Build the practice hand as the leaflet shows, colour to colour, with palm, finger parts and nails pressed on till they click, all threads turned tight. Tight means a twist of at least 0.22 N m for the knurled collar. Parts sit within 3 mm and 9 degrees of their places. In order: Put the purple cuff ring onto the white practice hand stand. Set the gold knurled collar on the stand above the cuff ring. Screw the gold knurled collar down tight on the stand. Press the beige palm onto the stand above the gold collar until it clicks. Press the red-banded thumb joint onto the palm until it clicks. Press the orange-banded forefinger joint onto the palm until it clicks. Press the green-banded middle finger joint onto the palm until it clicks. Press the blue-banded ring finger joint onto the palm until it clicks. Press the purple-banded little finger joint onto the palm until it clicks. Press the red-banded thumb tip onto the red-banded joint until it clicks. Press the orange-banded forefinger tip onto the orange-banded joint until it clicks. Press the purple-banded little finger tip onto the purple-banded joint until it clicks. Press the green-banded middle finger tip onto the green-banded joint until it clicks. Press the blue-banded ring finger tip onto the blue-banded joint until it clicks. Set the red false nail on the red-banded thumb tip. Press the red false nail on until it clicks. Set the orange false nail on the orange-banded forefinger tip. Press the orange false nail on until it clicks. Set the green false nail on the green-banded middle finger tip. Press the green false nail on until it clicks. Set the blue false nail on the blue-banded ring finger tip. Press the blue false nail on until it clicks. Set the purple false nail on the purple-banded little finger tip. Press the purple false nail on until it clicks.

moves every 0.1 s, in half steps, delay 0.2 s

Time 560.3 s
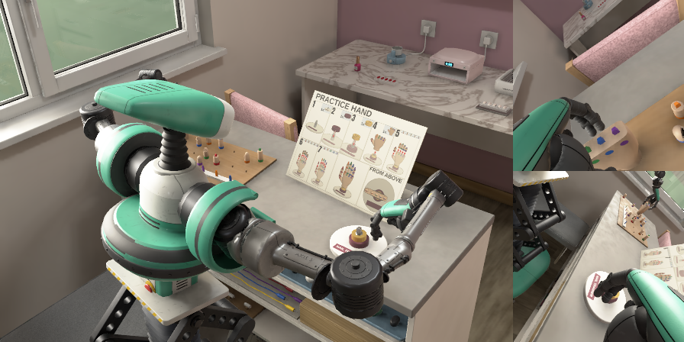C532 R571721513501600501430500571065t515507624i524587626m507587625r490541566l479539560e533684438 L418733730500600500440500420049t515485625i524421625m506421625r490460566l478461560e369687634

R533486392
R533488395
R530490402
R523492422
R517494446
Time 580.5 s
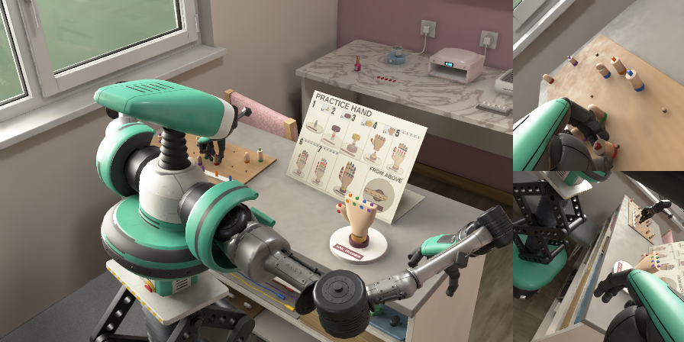C532 R582716475500600500430500571065t515507624i524587626m507587625r490541566l479539560e527686433 L452750677501600500575500434015t515469624i524438625m507440625r490460566l479460559e391676642

Lt501492498m499505498r500500497
L500492500r500500497l501499498
L500480500i499504499r500500497l500500498
L507464493500504500500
L518452480500510500500r500499497l500500498
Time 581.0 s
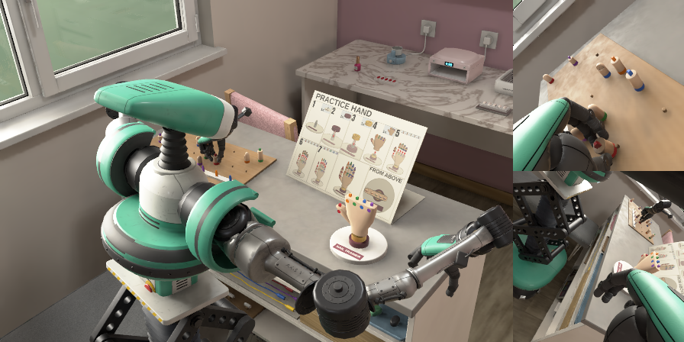C532 R582716475500600500430500571065t515507624i524587626m507587625r490541566l479539560e527686433 L452749677501600500575500434014t516468624i524438625m506440625r490460561l479460555e390676642

L536450462500518500500e510476497
L556458437498526501500e527470500
L570466423500532500500t500493498r499499499l500499499
L575470416500534500500
L574468417500534500500
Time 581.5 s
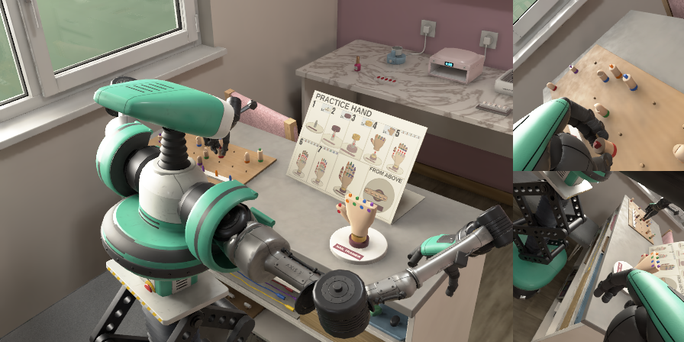C532 R582716475500600500430500571065t515507624i524587626m507587625r490541566l479539560e527687433 L460738667500600500564500424014t516468624i524438625m506440625r490459558l479460553e394670642

L574468417498534501500t499491498r500499499l500499499e558470498
L574468417498536501500t499490497i499505498m500505498e558468495
L575468416499536498500t500489497m500506498r500499499e560468491
L574472417499534498500r500499499l500500499
L574472417499534498500t500490497
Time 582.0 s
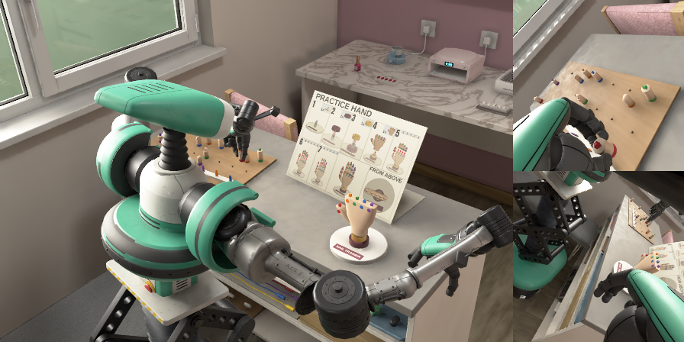C532 R582716475500600500430500571065t515507624i524587626m507587625r490541566l479539560e527686433 L479730645499600500537501407014t515468624i523438625m506441625r490458557l478458552e409663641

L574474417500536500500t500489497
L575476416500536500500e570476477
L575478416499536498500e569476473
L575478416499536498500e568484471
L575480416499536498500e567484467
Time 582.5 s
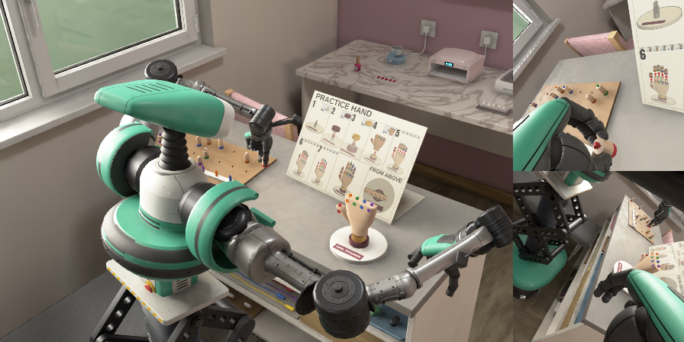C532 R582716475500600500430500571065t515507624i524587626m507587625r490541566l479539560e527686433 L498724623500600501507501400014t515468624i523438625m506441626r490457556l478458551e427657636

L575484416500536500500
L575484416500536500500
L575488416499538498500
L575488416500538497500e558498458
L575488416500536497500e560496450
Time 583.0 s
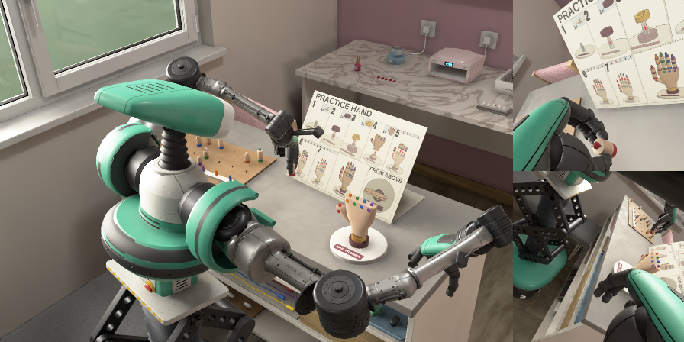C532 R582716475500600500430500571065t515507624i524587626m507587625r490541566l479539560e527686433 L517719600499600500474500403014t515468624i523438625m506441626r490457556l478458551e444655626

L577490415502536499500e557500449
L577490415500536500500e554506449
L570492420499536498500e547506452
L563496430499532498500
L545506450500522497500
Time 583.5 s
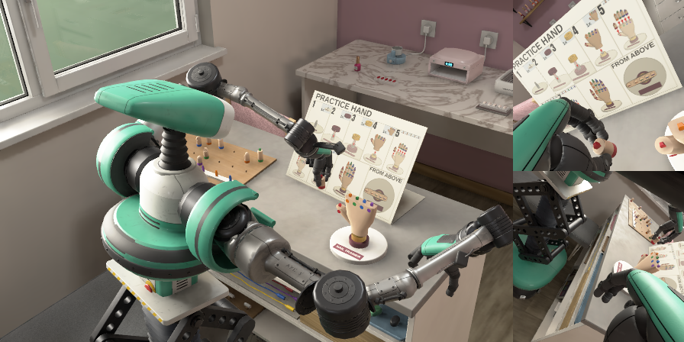C532 R582716475500600500430500571065t515507624i524587626m507587625r490541566l479539560e527686433 L536717578499600500444499417014t515468624i523438625m506441626r490457556l478458551e459656612

L522524476500510497500
L506528495e508524504
L500516503t500493498i500503499m500504498
hold
hold
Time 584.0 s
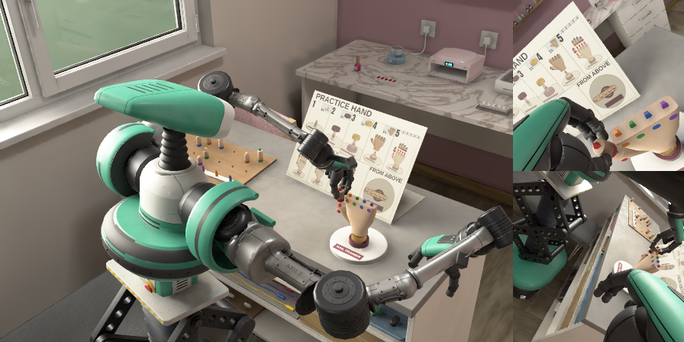C532 R582716475500600500430500571065t515507624i524587626m507587625r490541566l479539560e527687433 L544721568500600500434500425014t515468624i523438625m506441626r490457556l478458551e464660608

hold
hold
L500504503501506502500t500491497i499504499m500505498l501500501
L501506504500510503500t501485496i499506498m500508497
L501508504500510503500t501485495i499507498
